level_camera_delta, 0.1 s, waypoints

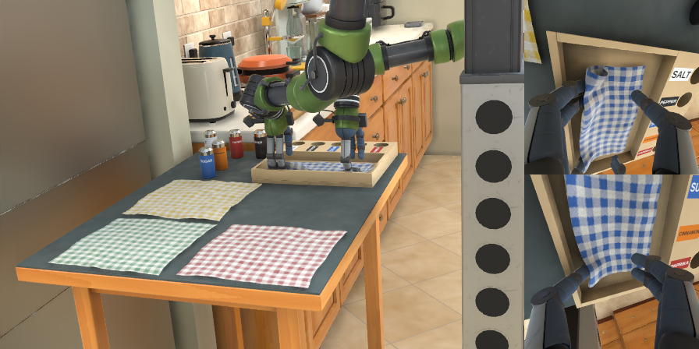R 180 480 1617, 10 96 27, 34 -29 89, 56, tips 0 -38 146, 12 36 147, -12 36 147. L 15 478 1695, 10 95 28, 35 -30 89, 56, tips 0 37 146, 12 -36 147, -12 -37 147. Base. Camera 525, -3 29 96, 100 9 0

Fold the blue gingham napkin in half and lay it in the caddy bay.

R499501497497500501518t500481499i500500500m500501500 L499498499496500501499t500501499i500500500m500500500 B500500500
